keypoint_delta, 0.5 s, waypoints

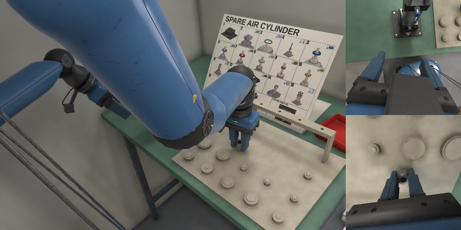R 109 599 586, 0 100 0, -79 0 62, 24. L -236 476 679, 45 86 22, 45 0 -89, 80. Base. Camera 1431, -10 61 78, 99 15 0

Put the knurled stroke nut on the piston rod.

R492484506495500507505500493 L500500499 B500500500
